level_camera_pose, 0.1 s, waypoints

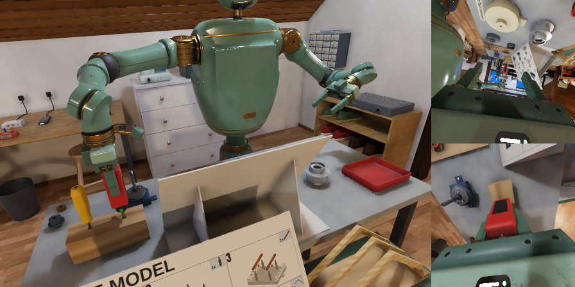R -277 343 507, 0 100 -1, 39 -1 -92, 42. L 400 302 906, -80 49 -34, 39 0 -92, 85. Base. Camera 516, -3 43 90, 100 6 0
R431586377500600499539499408042 L600576477420549466539500408085 B500500500

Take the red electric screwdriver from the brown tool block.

R431586377501600500538499407032 L600576477420550466539500408085
